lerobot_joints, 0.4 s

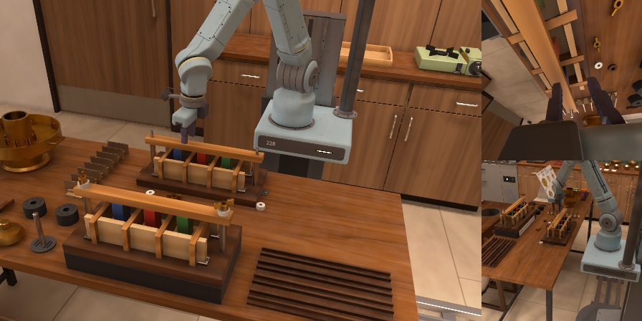R joints 18 28 -17 116 -3 42 -135, 439 -240 169, -1 -6 -100, 100 -9 0, 36. Torso joints 590. Base. Camera 1417 124 704, -84 -19 -51, -24 97 5
{"j1.pos": 18.1, "j2.pos": 28.0, "j3.pos": -16.6, "j4.pos": 115.8, "j5.pos": -3.0, "j6.pos": 42.0, "j7.pos": -134.5, "grip.pos": 50, "t1.pos": 590.2, "forward.pos": 0.0, "left.pos": 0.0, "turn_left.pos": 0.0}

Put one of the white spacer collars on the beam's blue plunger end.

{"j1.pos": 15.1, "j2.pos": 42.9, "j3.pos": -24.6, "j4.pos": 96.1, "j5.pos": -4.6, "j6.pos": 48.5, "j7.pos": -122.5, "grip.pos": 50, "t1.pos": 590.7, "forward.pos": 0.0, "left.pos": 0.1, "turn_left.pos": 0.0}
